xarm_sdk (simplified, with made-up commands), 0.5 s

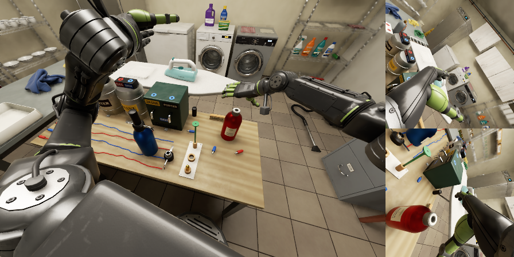R 657 37 280, 50 2 -86, 0 100 2, 96, tips 16 -36 106, 21 130 107, 4 130 108, -13 131 105, -31 125 83. L 458 297 603, 94 -33 -2, -33 -93 16, 96, tips 15 12 123, 21 -106 124, 4 -106 125, -13 -107 122, -28 -104 102. Base. Head 24 49. Camera 96 39 677, 59 26 -76, 41 -91 0
right.set_servo_cartesian([657.4, 37.0, 280.5, 178.7, 30.2, 179.4])
right.set_gripper_position(850)
right.move_thumb(15.6, -36.3, 105.8)
right.move_index(20.8, 130.0, 107.3)
right.move_middle(3.7, 130.4, 108.2)
right.move_ring(-12.5, 130.9, 104.8)
right.move_little(-31.0, 125.2, 83.2)
left.set_servo_cartesian([458.4, 296.6, 603.4, 97.3, -80.7, 63.4])
left.set_gripper_position(850)
left.move_thumb(15.1, 12.0, 123.1)
left.move_index(21.1, -105.6, 124.2)
left.move_middle(4.0, -106.2, 125.3)
left.move_ring(-12.6, -106.9, 121.5)
left.move_little(-28.1, -104.4, 102.2)
base.move(0.0, 0.0, 0.0)
head.move(24.2, 49.4)

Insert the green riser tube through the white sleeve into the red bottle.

right.set_servo_cartesian([656.7, 33.3, 281.2, 178.7, 30.2, 179.4])
right.move_thumb(15.5, -36.3, 105.8)
right.move_index(20.8, 130.2, 107.2)
right.move_middle(3.7, 129.9, 107.9)
right.move_ring(-12.6, 131.1, 104.7)
right.move_little(-30.7, 124.7, 83.8)
left.set_servo_cartesian([457.5, 292.1, 604.8, 97.3, -81.0, 63.3])
base.move(-6.9, -88.5, 6.1)
